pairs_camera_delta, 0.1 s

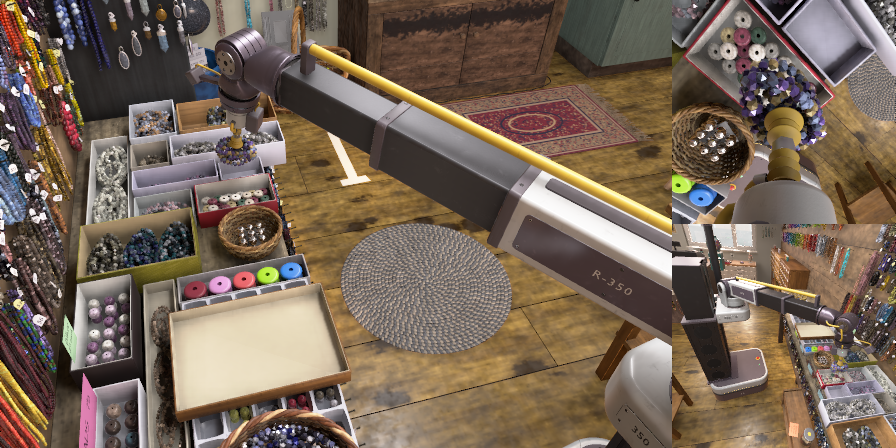R -182 -146 1038, -18 62 77, 27 -72 64, 0. Camera 749, 0 -73 -69

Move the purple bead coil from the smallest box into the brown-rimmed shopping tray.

position x=+6 y=+18 z=-35 rotation rx=+6.0 ry=-6.9 rz=+4.5
